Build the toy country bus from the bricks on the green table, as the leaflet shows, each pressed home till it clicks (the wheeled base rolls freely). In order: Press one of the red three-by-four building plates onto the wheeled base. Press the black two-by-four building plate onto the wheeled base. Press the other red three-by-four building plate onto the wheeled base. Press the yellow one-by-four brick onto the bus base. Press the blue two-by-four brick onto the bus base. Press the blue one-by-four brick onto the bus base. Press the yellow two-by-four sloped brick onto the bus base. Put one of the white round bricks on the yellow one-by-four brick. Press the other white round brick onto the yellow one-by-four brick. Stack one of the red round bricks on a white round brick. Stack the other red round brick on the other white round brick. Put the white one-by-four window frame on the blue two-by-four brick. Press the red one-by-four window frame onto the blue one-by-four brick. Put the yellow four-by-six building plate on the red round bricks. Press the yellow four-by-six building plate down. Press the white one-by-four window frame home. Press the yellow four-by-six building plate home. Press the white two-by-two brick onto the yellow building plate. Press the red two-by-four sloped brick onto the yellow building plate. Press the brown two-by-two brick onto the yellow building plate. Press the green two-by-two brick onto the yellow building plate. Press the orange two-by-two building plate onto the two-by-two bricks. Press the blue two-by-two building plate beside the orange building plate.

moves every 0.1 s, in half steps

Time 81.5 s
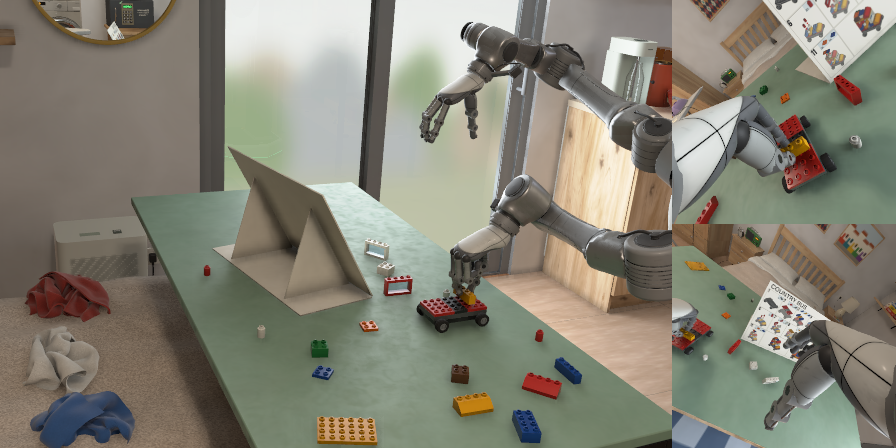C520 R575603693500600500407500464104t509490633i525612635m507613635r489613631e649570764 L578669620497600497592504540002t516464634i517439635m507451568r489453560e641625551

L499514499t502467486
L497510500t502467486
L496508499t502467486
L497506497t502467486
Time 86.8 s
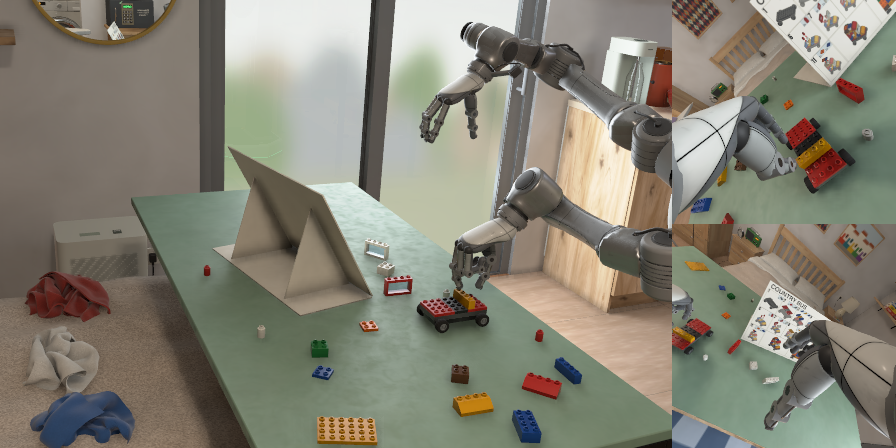C520 R575603693500600500407500464104t509490633i525612635m507613635r489613631e649570763 L579661612497600497597504522014t515471634i516428636m507453576r489455569e643621541

L505490425501538499500t500499500m500500505
L504496424501538499500
L506500423501540499500r500500501
L505504422501540499500e553476412
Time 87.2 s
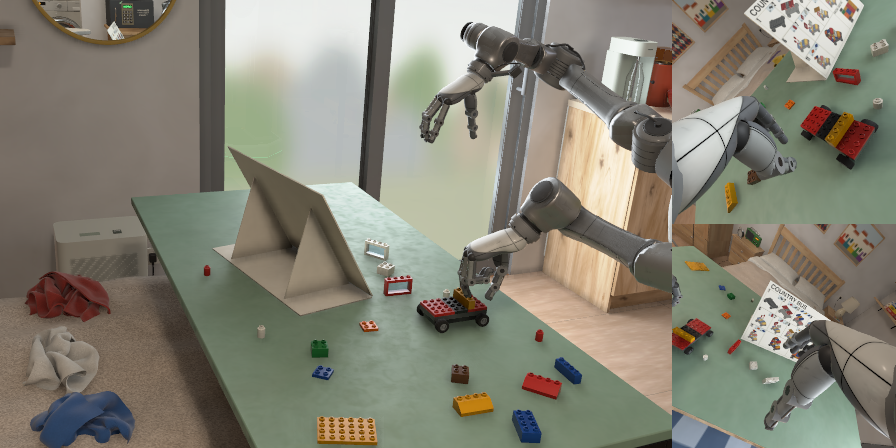C520 R575603693500600500407500464104t509490633i525612635m506613635r489613631e649570764 L580660598496600498600503497013t515470634i516428635m507453579r489456571e652619521

L505504422503538497500
L505506422503538497500
L505506422501538499500
L505508422501538499500
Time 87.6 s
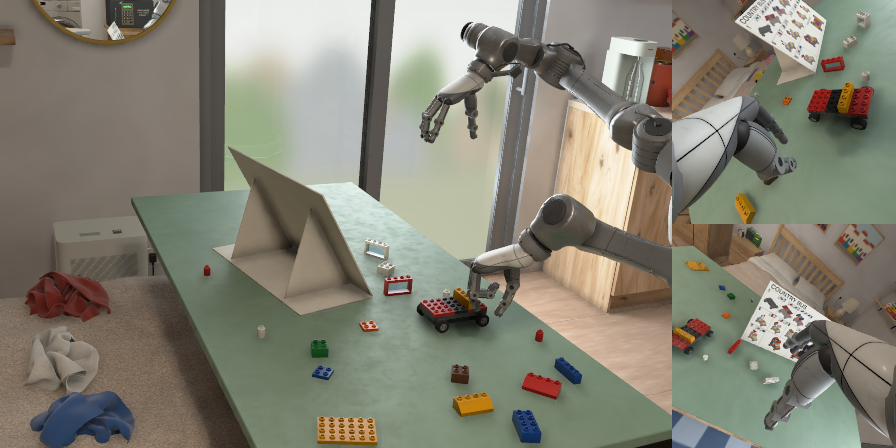C520 R575603693500600500407500464104t509490633i525612635m506613635r489613631e650570764 L582660582497600499595503469013t515470634i516428635m507453580r489456571e663615506

L504508424501538499500
L504508424500538497500
L505510422500538497500
L505510422500538497500
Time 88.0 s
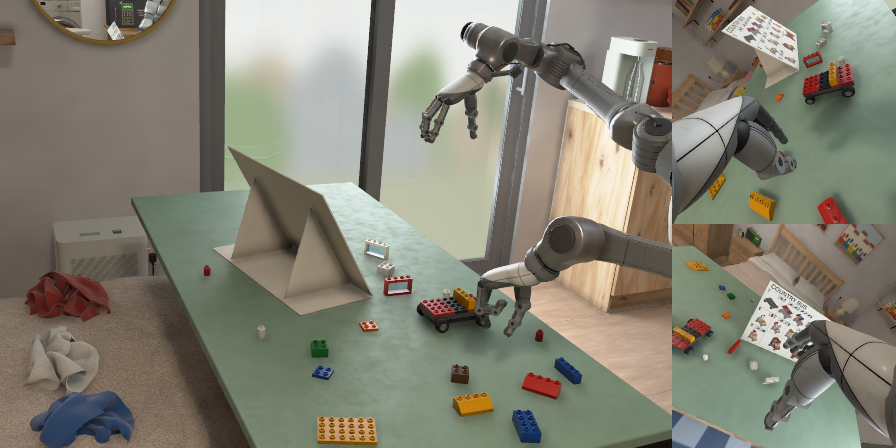C520 R575603693500600500407500464104t509490633i525612635m507613635r489613631e650570764 L584661566498600500583502444013t515470634i516428635m507453580r489456571e671610497

L505510422500538497500
L504508421501540499500
L504510421500540497500
L504510421500538497500
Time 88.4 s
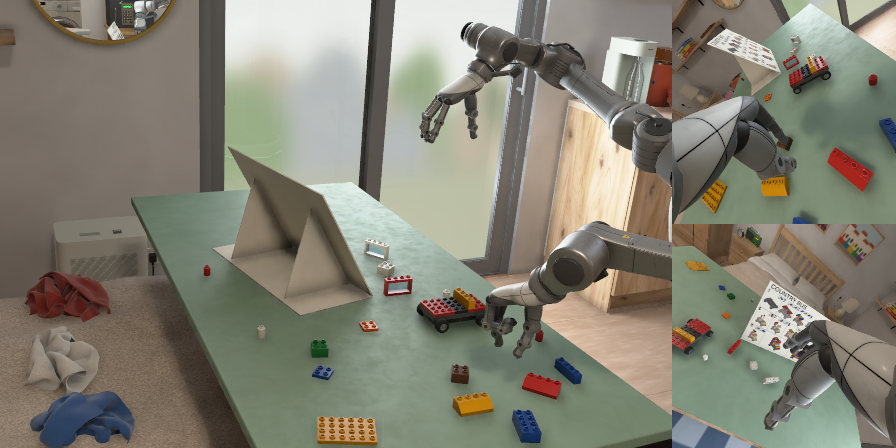C520 R575603693500600500407500464104t509490633i525612635m507613635r489613631e650570764 L585663550498600500563501423013t515470634i516428635m507453580r489456571e676607494

L504512421500538497500
L504512421499538499500e514488488
L504510421499540499500
L501510421497540497500
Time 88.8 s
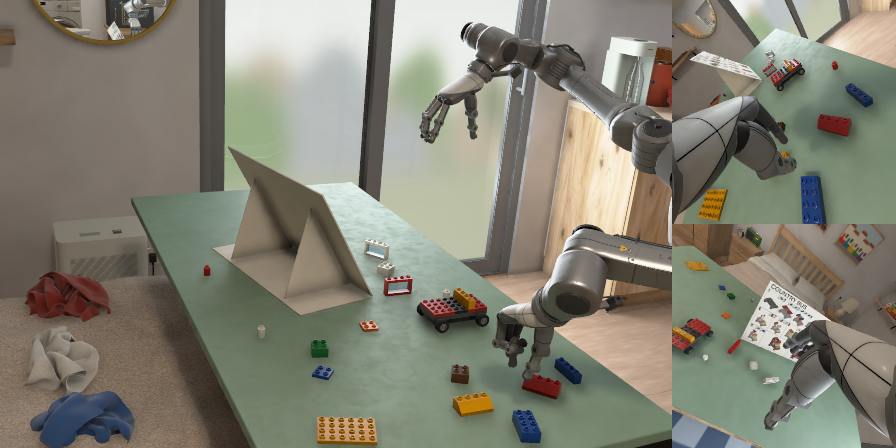C520 R575603693500600500407500464104t509490633i525612635m507613635r489613631e649571764 L587664533498600501536502407013t515470634i516428635m507453580r489456571e675609494

L501512424497538497500
L501510426497536497500
L500510436497530497500
L497508451497522497500
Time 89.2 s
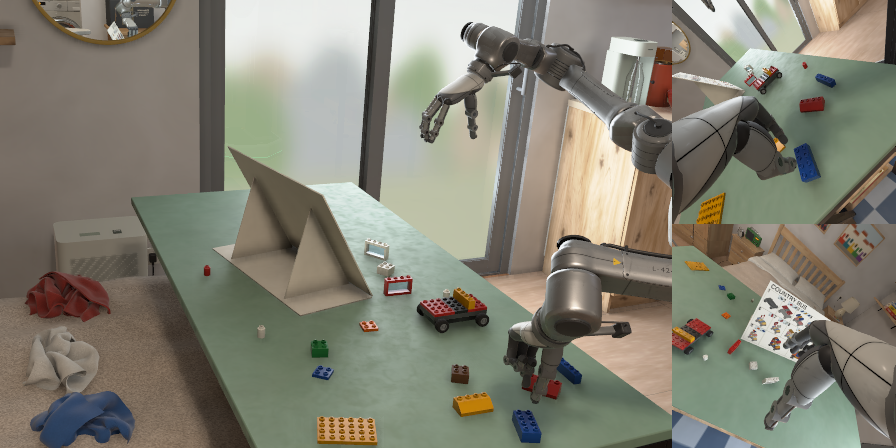C520 R575603693500600500407500464104t509490633i525612635m507613635r489613631e650571764 L589666519499600501512501401013t515470634i516428635m507453580r489456571e670611498

L495508468497514497500
hold
hold
L494504494
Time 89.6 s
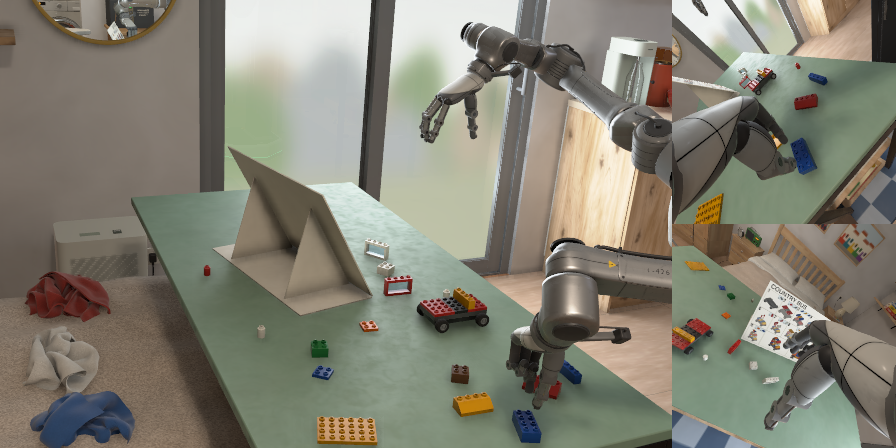C520 R575603693500600500407500464104t509490633i525612635m507613635r489613631e650571764 L589666517500600500508500400013t515470634i516428635m507453580r489456571e668611501

hold
hold
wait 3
L491504492
hold
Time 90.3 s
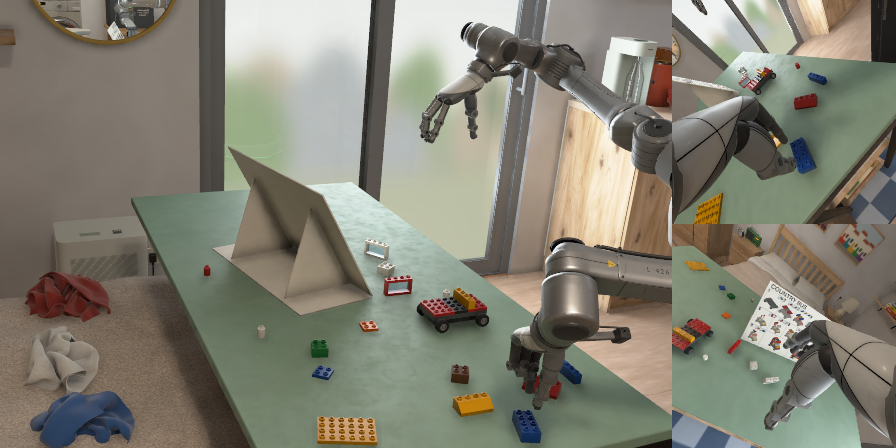C520 R575603693500600500407500464104t509490633i525612635m507613635r489613631e650571764 L589666517500600500508500400013t515470634i516428635m507453580r489456571e668611501

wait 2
Lt500503500i500497500
Lt499507500i500494500
Lt499509500i500491500
Lt499510500i500489500
